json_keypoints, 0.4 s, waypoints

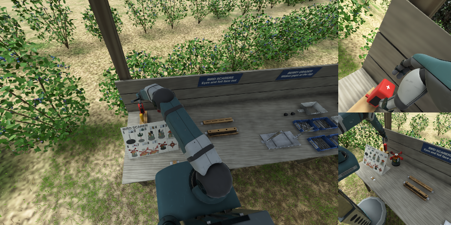R 748 287 258, 0 14 -99, 98 19 2, 64, tips 15 7 124, 21 86 126, 4 86 125. Base. Camera 14 160 1051, 59 -11 -80, -17 -98 0
{"arm": {"points": [748.2, 270.5, 376.7, 706.1, 279.5, 257.0, 789.1, 295.3, 258.8], "thumb": [14.7, 6.9, 124.4], "index": [21.0, 86.1, 125.5], "middle": [3.8, 86.5, 125.3]}, "base": [0.0, 0.0, 0.000]}

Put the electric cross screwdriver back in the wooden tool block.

{"arm": {"points": [705.2, 254.4, 418.8, 662.7, 263.1, 299.2, 745.9, 278.8, 300.7], "thumb": [14.8, 6.9, 124.4], "index": [21.0, 86.8, 125.5], "middle": [3.8, 86.7, 125.3]}}
